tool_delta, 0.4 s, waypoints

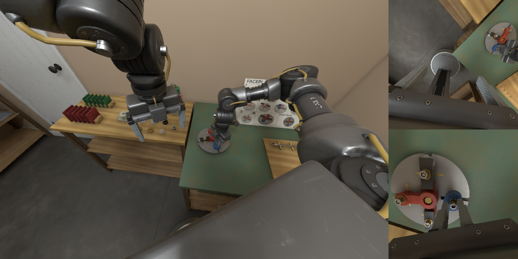R 135 608 429, 0 100 0, 51 0 -86, 21. L -93 286 246, 0 100 0, 92 0 40, 110. Base. Camera 675, 0 76 65, 100 0 0

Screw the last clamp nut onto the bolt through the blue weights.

R500501500500500391500 L500500500 B500500500
